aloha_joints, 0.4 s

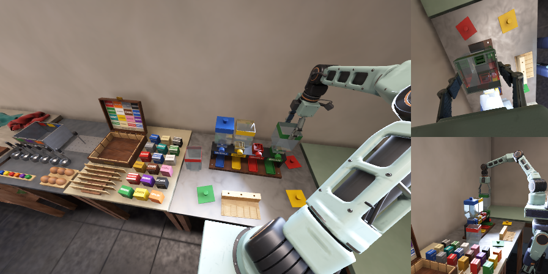R joints 51 45 49 80 145 -70 -88, 563 -203 338, 0 0 -100, -100 1 0, 93. Torso joints 435. Base. Camera -1 147 830, 67 10 -74, 15 -99 0
[0.885, 0.789, 0.864, 1.397, 2.531, -1.229, -1.529, 0.68, 0.435, 0.000, 0.000, 0.000]

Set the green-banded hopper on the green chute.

[0.885, 0.796, 0.860, 1.404, 2.525, -1.216, -1.526, 0.64, 0.435, 0.000, 0.000, 0.000]
